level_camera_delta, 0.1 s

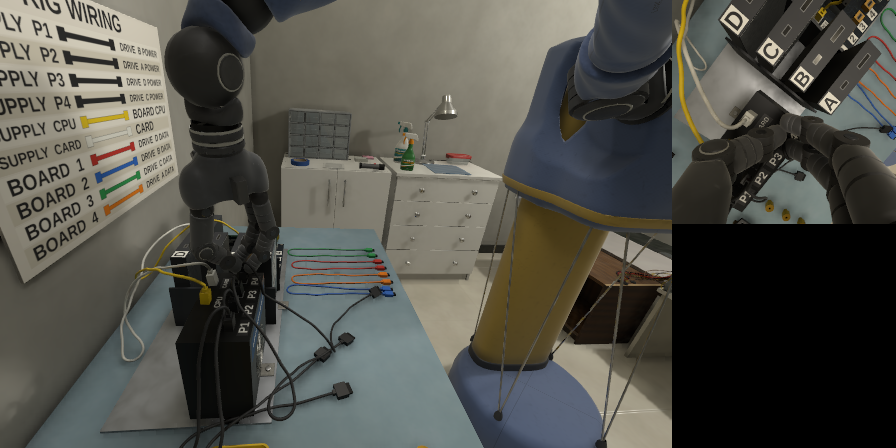R -131 250 401, 3 99 17, 75 -13 65, 0, tips 0 -9 176, 15 5 177, -15 9 178. Base. Camera 1231, 3 41 91, 100 -7 0

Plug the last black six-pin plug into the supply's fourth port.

R498508502500500500500t500504499i500498499m500494498 B500500500
